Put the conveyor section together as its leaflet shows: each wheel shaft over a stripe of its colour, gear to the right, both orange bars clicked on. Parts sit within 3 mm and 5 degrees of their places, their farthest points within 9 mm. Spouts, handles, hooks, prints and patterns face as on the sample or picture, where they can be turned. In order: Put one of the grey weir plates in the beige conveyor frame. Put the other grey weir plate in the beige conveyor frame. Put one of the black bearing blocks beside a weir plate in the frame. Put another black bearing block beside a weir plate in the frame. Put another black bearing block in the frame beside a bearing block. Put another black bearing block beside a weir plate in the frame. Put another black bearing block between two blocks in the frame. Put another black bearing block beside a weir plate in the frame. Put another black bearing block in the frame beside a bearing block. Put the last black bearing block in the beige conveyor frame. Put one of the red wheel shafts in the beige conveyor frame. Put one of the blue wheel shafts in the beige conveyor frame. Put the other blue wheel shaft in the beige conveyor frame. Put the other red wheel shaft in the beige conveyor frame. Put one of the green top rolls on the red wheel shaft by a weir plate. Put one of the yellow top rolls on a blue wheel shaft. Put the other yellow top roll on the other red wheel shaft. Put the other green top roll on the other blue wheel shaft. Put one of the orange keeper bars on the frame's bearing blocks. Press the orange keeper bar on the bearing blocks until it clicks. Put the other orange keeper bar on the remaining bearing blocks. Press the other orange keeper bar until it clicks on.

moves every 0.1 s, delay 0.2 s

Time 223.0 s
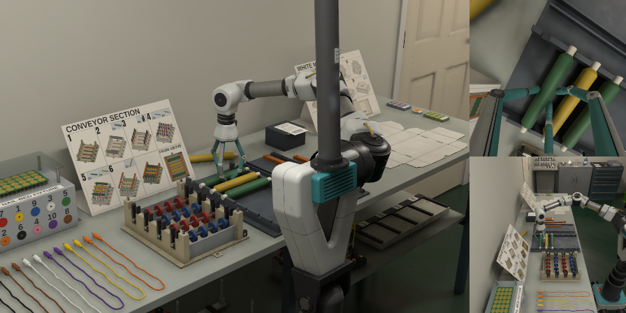C523 R495747788500600500566500425032t500474699i517513698m484513699e574654749

hold
hold
hold
R500485498
R500470498i498493499m502492498
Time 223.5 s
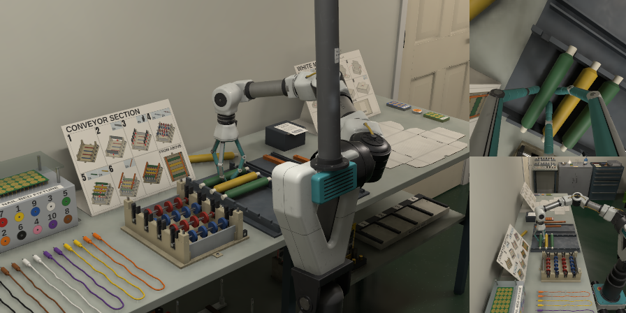C523 R495747788500600500566500425032t500474699i517513698m484512698e574654749

R499451497
R498439494
R489438481i495495498m505495498
R478446466e489473491
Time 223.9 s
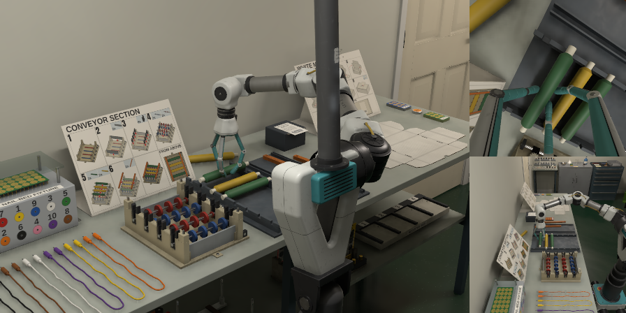C523 R495739788499600500566501425032t500474699i518512698m484512698e575651748

R466465448
R459481438
R454493431
R453497429
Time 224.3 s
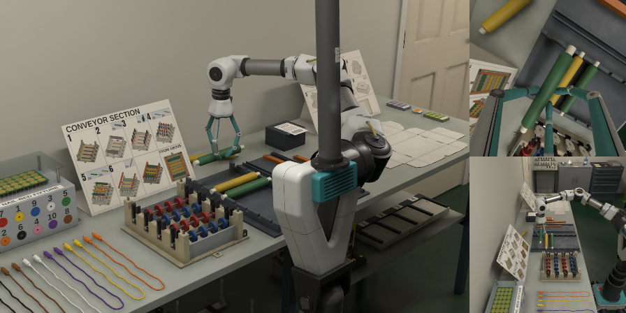C523 R489722780499600500566501425031t500474699i517512698m485512698e572642746

R452498428
R453498428e459492484
R453498428i497495499m503493499
R453498428
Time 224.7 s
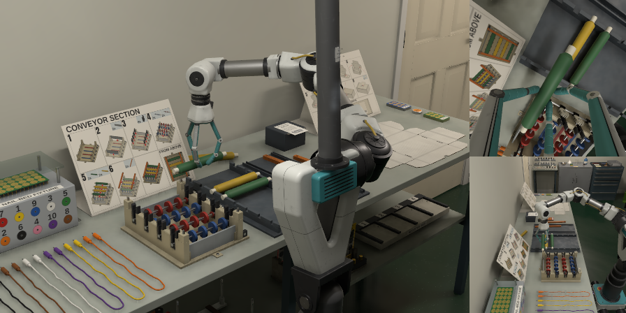C523 R473720758500600501566501425031t500474699i516512698m485512698e561639742

R454499429
R457501434
R468511450
R480520468i496495499m504495498
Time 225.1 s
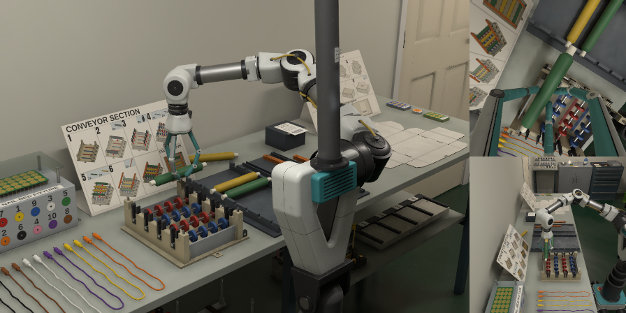C523 R457720735500600501566501425031t500474699i516512698m484512698e546636736

R491518485
R497510494
hold
hold
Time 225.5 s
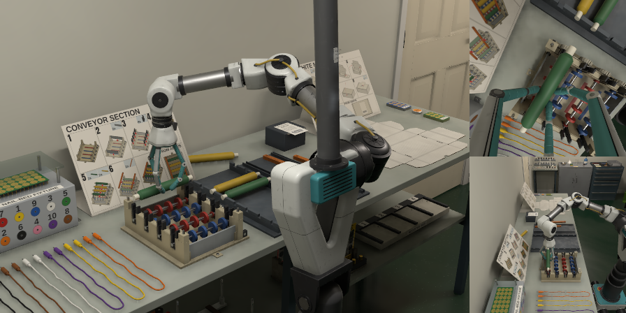C523 R449725722500600500566500425031t500474699i516512698m485512698e537638731

hold
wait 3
Rm503494499
hold
hold
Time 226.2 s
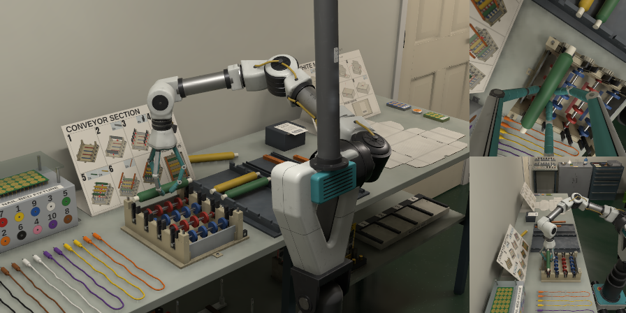C523 R449727722500600500566500425031t500474699i516512698m485512698e537639732

R499502498501500499500
R499506498501500498500
R499510498
R499513499
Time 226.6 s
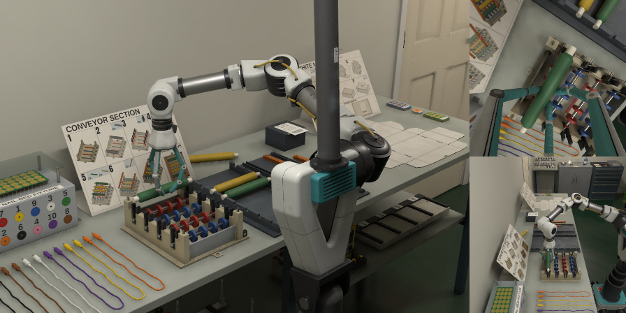C523 R448727722500600500566500425031t500474699i516512698m485512698e537639731

R500514499
R500515498
R500511498
hold
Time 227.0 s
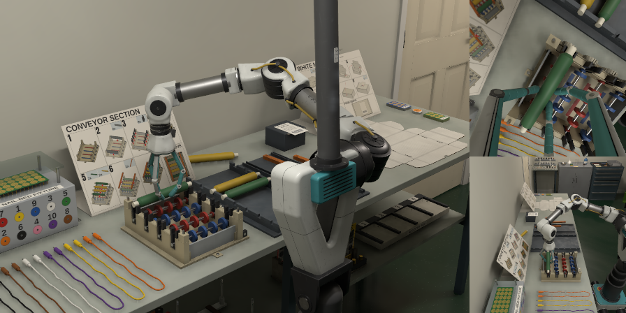C523 R448731722501600501566500425031t500474699i516512698m485512698e535641731

hold
Ri497494498m503493498
hold
Ri497495498m504494498
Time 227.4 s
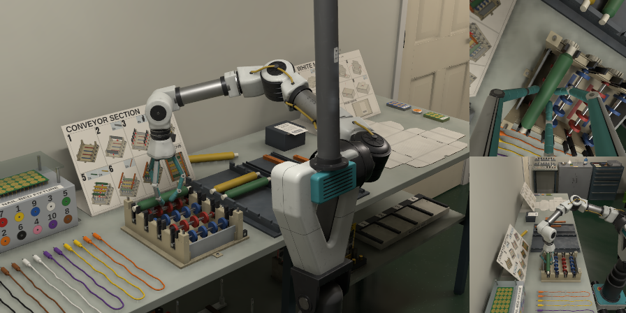C523 R448734722501600501566500425031t500474699i516512698m485512698e534642731

hold
hold
R500499499
hold
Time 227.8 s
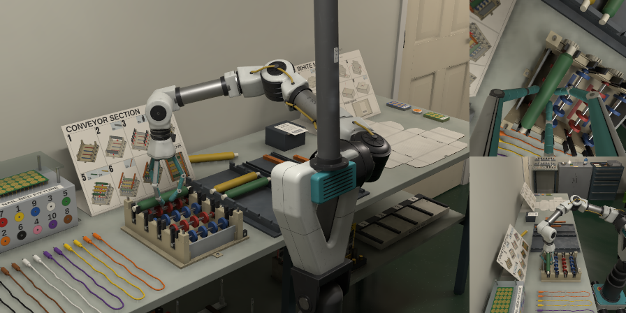C523 R448734722501600501566500425030t500474699i516512698m485512698e534642731

hold
Rt500504499i499497499m502497499
Rt500499500i500499500m500500501
Ri501500500m499500500
Rt500498500i502501500m498501500
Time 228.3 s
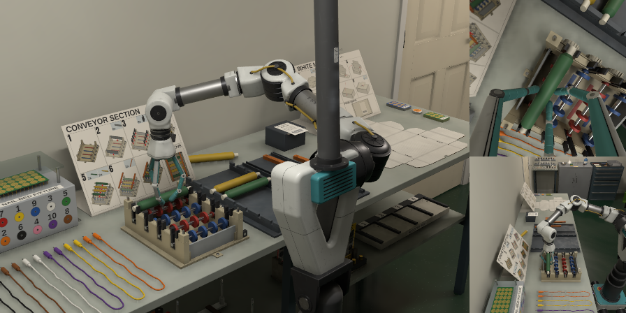C523 R448734722501600501566500425031t500473699i516513698m485513698e534643731

Rt500498500m497501500
Rt500497500i503501500m497501500
Rt500496500i508503501m491503500
Rt500498500i509502501m491502501
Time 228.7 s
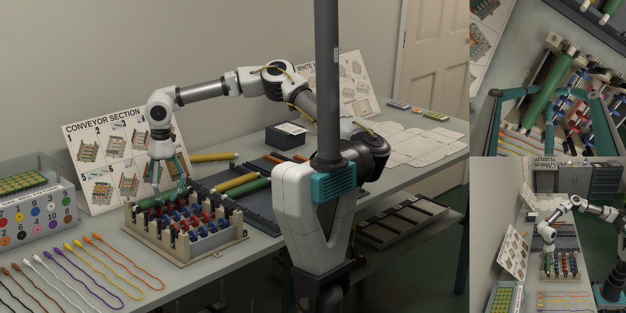C523 R448734722501600501566500425036t500471699i518514698m483514698e534643731

Rt500499500m492502501
Ri504500501
Rm498500500
hold
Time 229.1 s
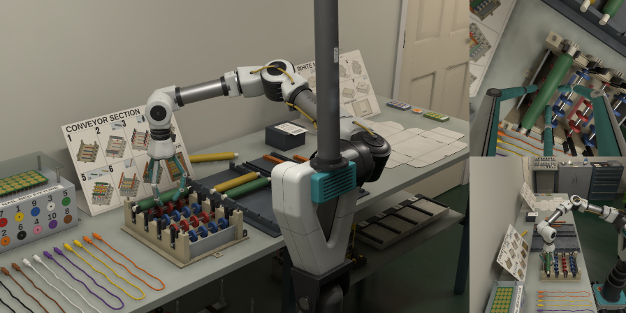C523 R448734722501600501566500425050t500468699i527516699m473517699e534643731

hold
R500488498t500499500m499500500
R500477500500501500500e502489497
R501466509500504500500
R502463522500507500500
R502471542500512500500
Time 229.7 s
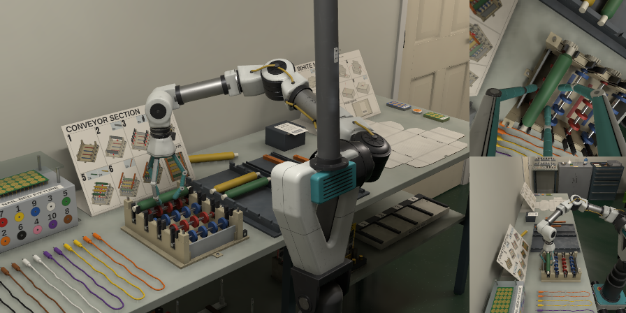C523 R448731722501600501566500425052t500467699i528516700m472516699e535641731

R502483559500516500500
R502493570500519501500
R503498573500521501500
R504499573501521501500
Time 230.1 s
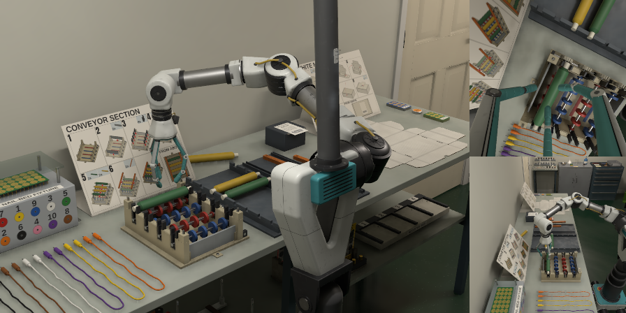C523 R449722734501600500557500418052t500467699i528516700m472516699e537638731

R504498569501521500500
R503499557501517500500
R502498543501513501500
R501499526501508501500
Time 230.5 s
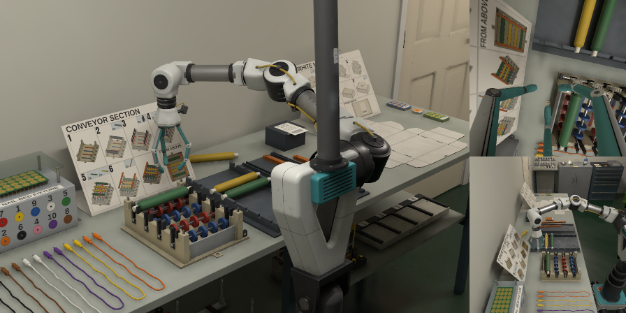C523 R450722758501600500536499407052t500467699i528516700m472516699e536644733

R501498512
hold
hold
hold
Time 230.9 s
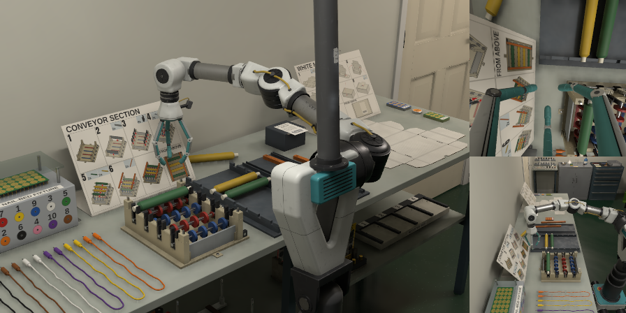C523 R450721770500600500525500403052t500467699i528516700m472516699e533648732

hold
B500497500
B501489500
B503476499
B504463499
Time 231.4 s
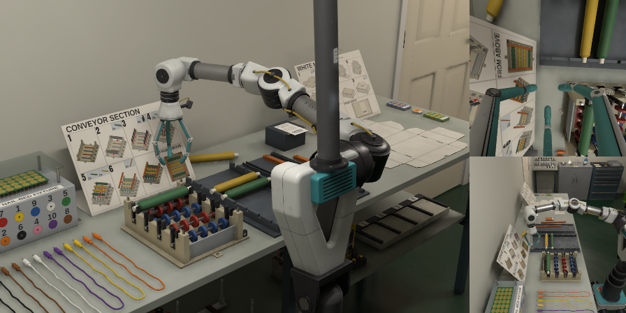C523 R451721770500600500525500403052t500467699i528516700m472516699e533648733

B505452499
B505444498
B506440498
R502499499500500500500 B506438498
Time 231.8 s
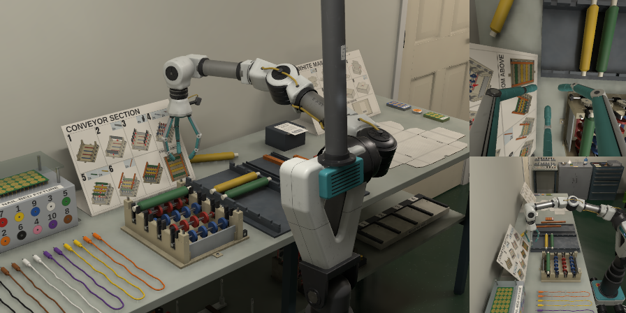C523 R460721781500600501525501403052t500467699i528516700m472516699e544648744

B506439498
B506441498
B506446498
B505453499
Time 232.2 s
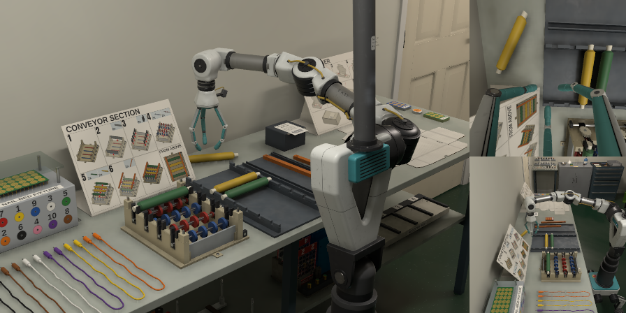C523 R481722803500600500524500403052t500467699i528516700m472516699e563648764

B504463499
B503474499
B502486499
B504496500
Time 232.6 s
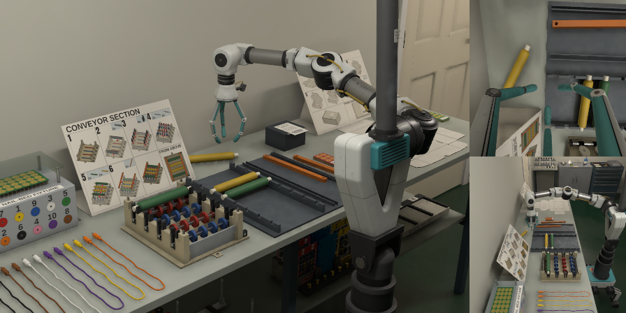C523 R496722819500600500524500403052t500467699i528516700m472516699e577648779

B516500500
B532501499
B544500499
R502502504 B549499499
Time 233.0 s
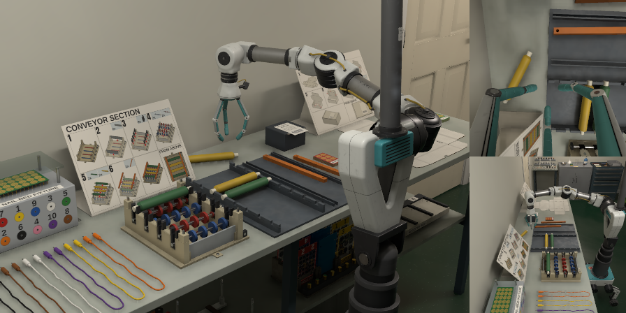C523 R496721822500600501524501403052t500467699i528516700m472516699e576648783

B547498500
B538499500
B523500500
hold
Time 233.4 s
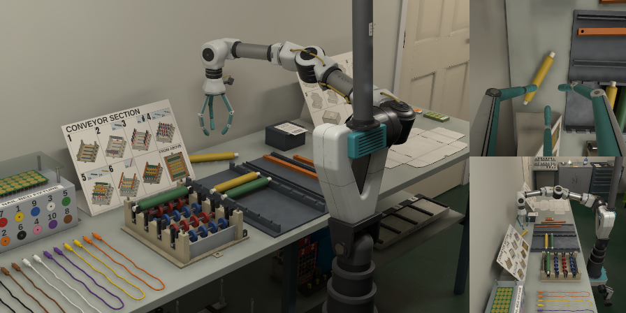C523 R483722838500600500523500403052t500467699i528516700m472516699e564648799

hold
hold
hold
hold
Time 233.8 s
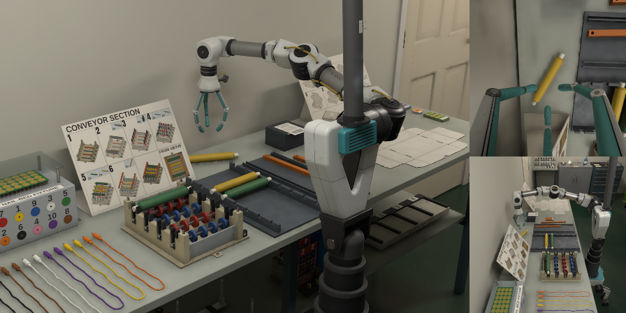C523 R479721843500600500523500403052t500467699i528516700m472516699e561648804

hold
hold
R501512498
R502526498
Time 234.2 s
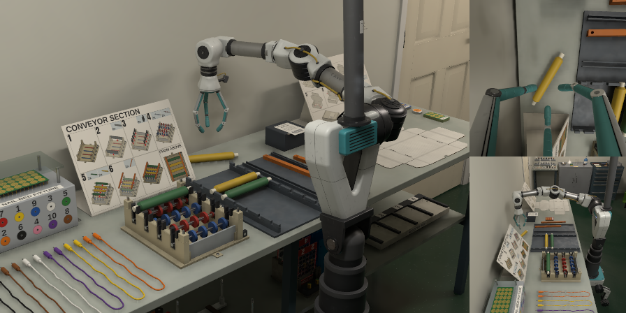C523 R479721843500600500523500403052t500467699i528516700m472516699e561648803

R503536497
R503535497
R502524497
R501512498
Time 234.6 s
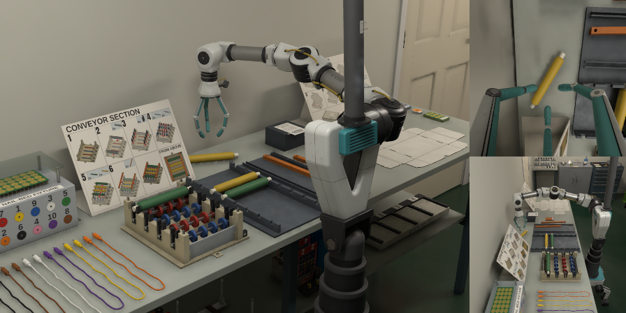C523 R480728843500600500523500403052t500467699i528516700m472516699e562651805

hold
hold
hold
hold
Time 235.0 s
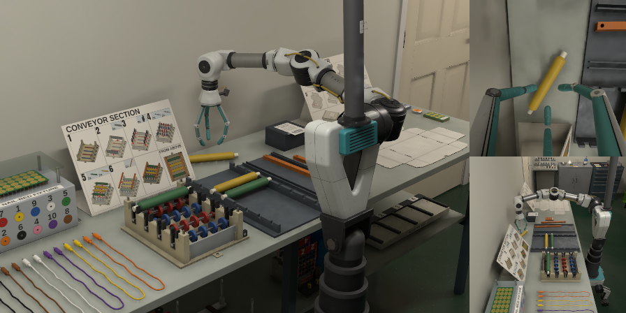C523 R480734842500600500523500403052t500467699i528516700m472516699e562654806

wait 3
R501507498500499500500
R500516498
R500525498
R500527498
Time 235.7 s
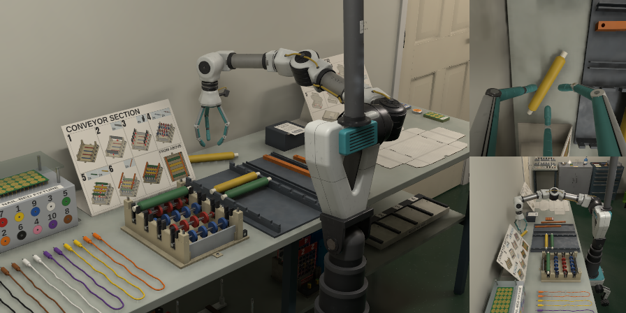C523 R480736842500600500524500403052t500467699i528516700m472516699e562654806

R500526498
R500524498
R500522499
R500520499
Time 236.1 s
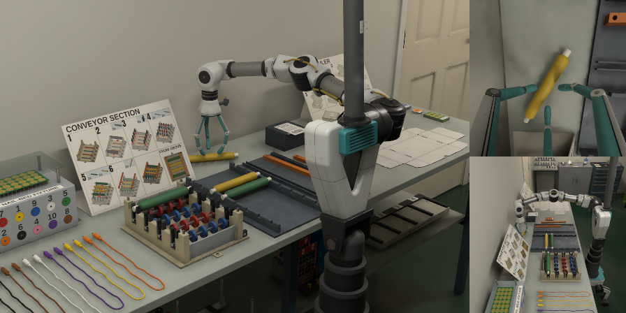C523 R480745842500600500524500403052t500467699i528516700m472516699e562658806

R501514498500500500500
hold
hold
hold
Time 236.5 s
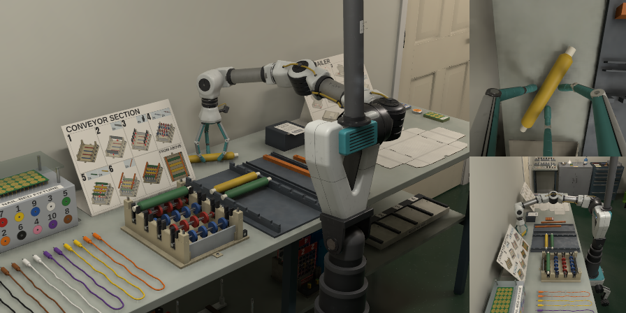C523 R480751842500600500524500403052t500467699i528516700m472516699e561662806

Rt500502500i497499500m502499500
Rt500508500i493496500m507496500
Rt500511500i490494500m510494500
Rt500511500i491494500m510494500
Rt500501499i498498499m501499499
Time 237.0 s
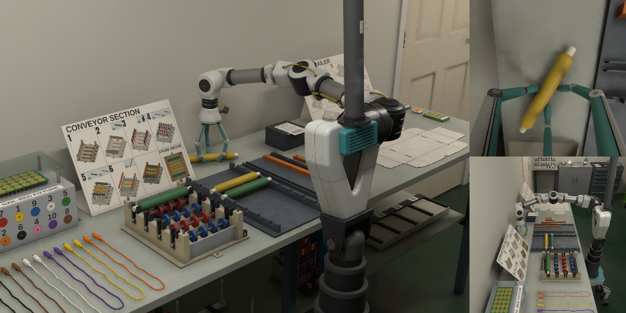C523 R480751842500600500524500403042t500472699i523514700m476514699e561663807

Rt500505498i494495497m505496498
Rm505496497
Rt500509498i492494497m508494498
Rm506495498
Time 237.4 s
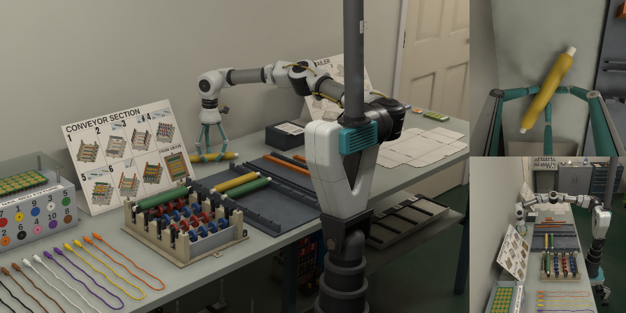C523 R480752842500600500524500403035t500473699i518512699m481513699e561663807

hold
hold
hold
hold
hold
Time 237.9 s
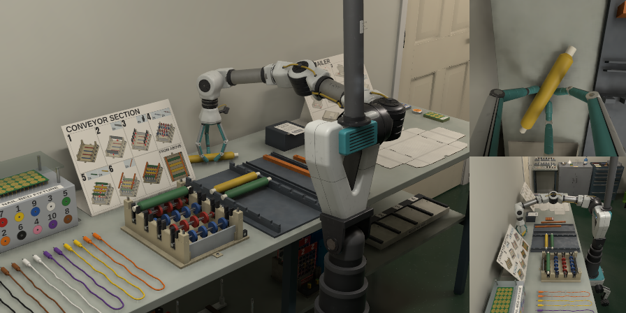C523 R480751842500600500524500403031t500474699i515512698m484512698e561663807

hold
hold
R501497498
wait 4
R500488498
R500476498
R500460498
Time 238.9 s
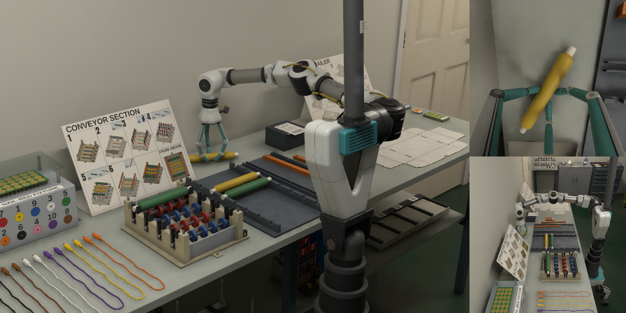C523 R480751842500600500524500403031t500474699i515512698m484512698e562662807

R501449498
R501441498
R500439498
R500446498
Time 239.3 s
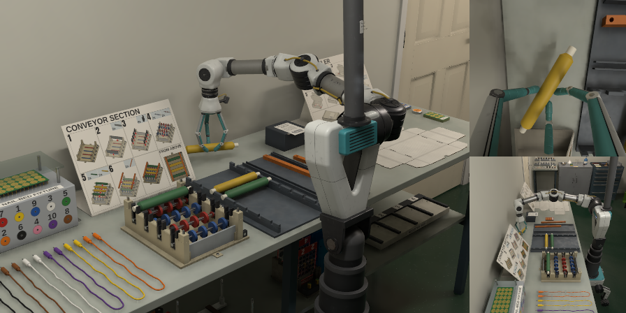C523 R480739842500600500524500403031t500474699i515512698m484512698e562657806

R500457498
R501473498
R501485498
hold
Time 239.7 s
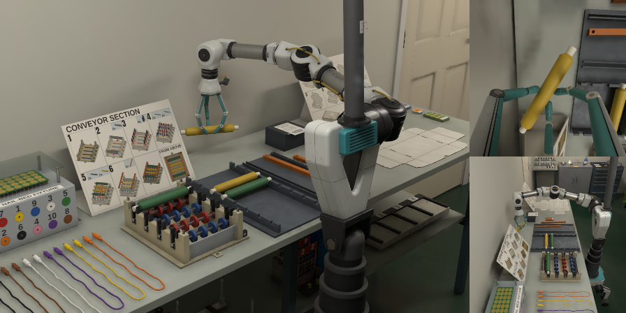C523 R480723842500600500524500403031t500474699i515512698m484512698e562650805

R500497498
hold
hold
B496500500
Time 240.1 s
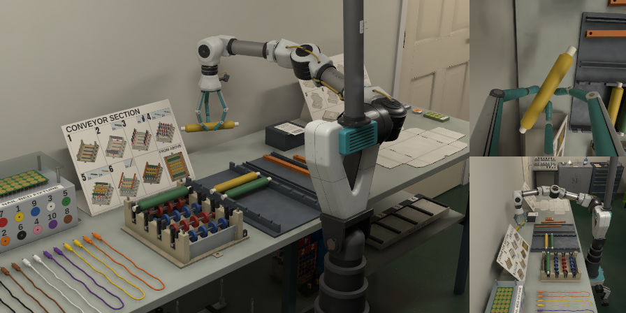C523 R480721842500600500524500403031t500474699i515512698m484512698e562648804

B484500500
B468500501
B455500501
B450500500
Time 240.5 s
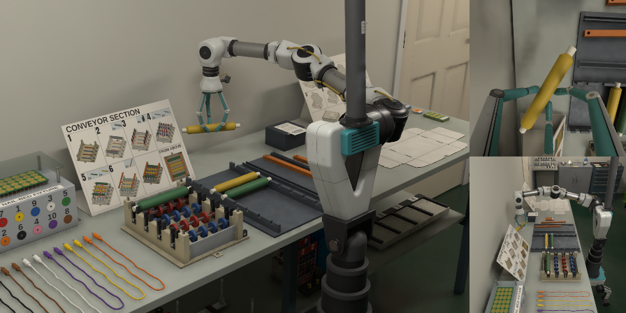C523 R483721839501600499524499403031t500474699i515512698m484512698e564648802

B453500500
B462500501
B477500501
B493503500
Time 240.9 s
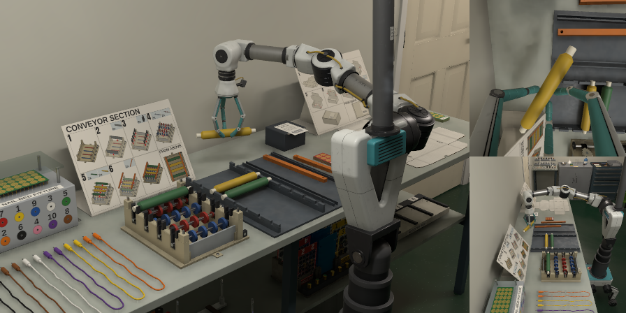C523 R497720823500600500524500403031t500474699i515512698m484512698e577648787

B501514499
B502529499
B501544500
B500553500
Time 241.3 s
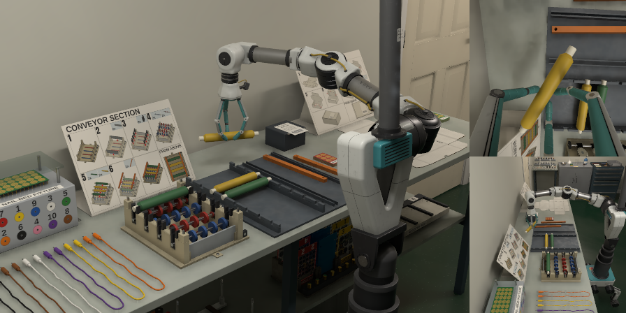C523 R497722819500600499524499403031t500474699i515512698m484512698e579649781

B500555500
B500550500
B500539500
B500525500
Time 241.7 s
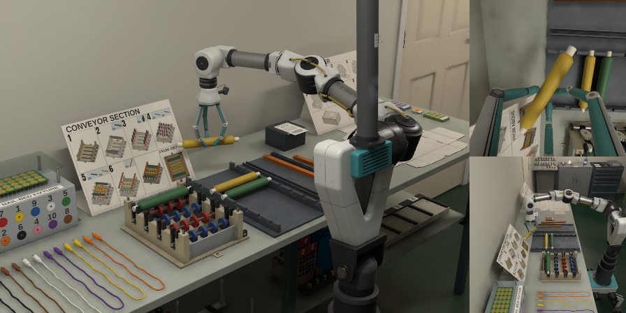C523 R477720802501600500525500403031t500474699i515512698m484512698e561648766

hold
hold
hold
hold
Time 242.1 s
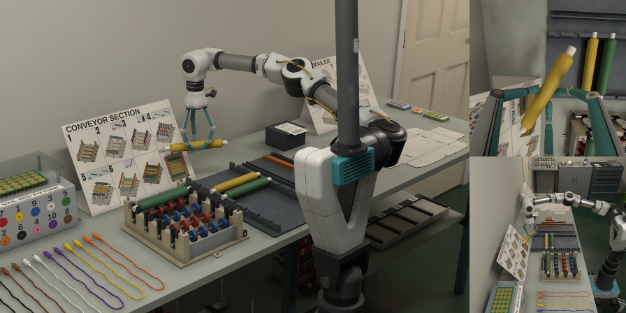C523 R470720796501600501524500403031t500474699i515512698m484512698e554648759

hold
hold
hold
hold
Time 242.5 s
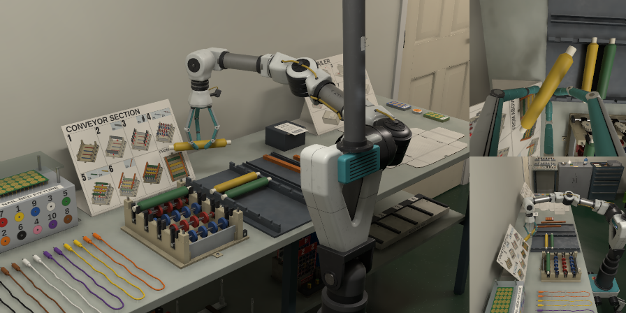C523 R473721798500600500524500403031t500474699i515512698m484512698e555648760

hold
hold
R499498485500498500500 B500500500
R497498469500495500500
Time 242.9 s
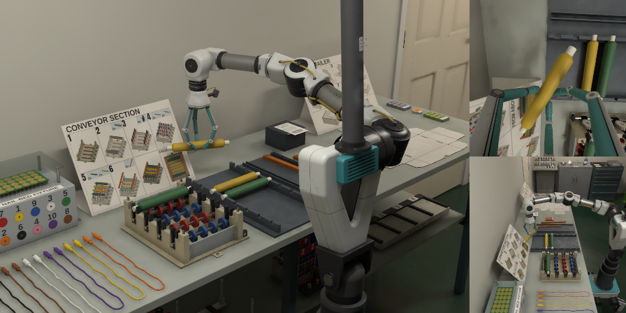C523 R472721797500600500524500403031t500474699i515512698m484512698e554648759

R494498448500492500500
R492498433500490500500
R490498424500488500500
R490499419500487500500
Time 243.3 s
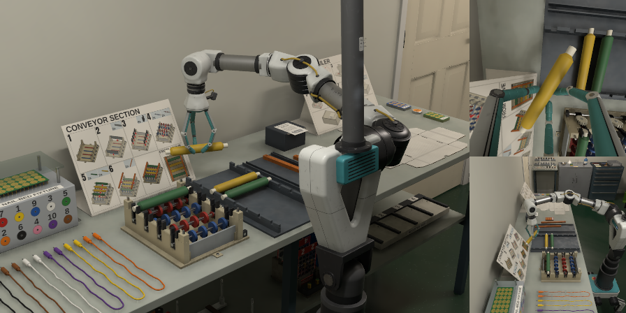C523 R470721787500600500530500405031t500474699i515512698m484512698e556646760

R490498417500487500500
R490498417500487500500
R490498418499487500500
R490499418499487500500e481489482
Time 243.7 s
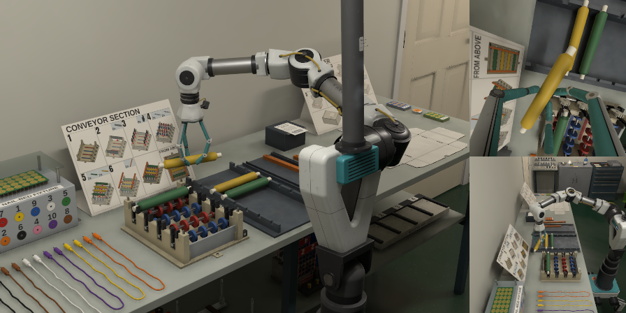C523 R466721761500600501543500410031t500474699i515512698m484512698e556641758

R490499417499487500500e477491479
R490499417500488500500
R490500419500488500500
R491503426500489500500
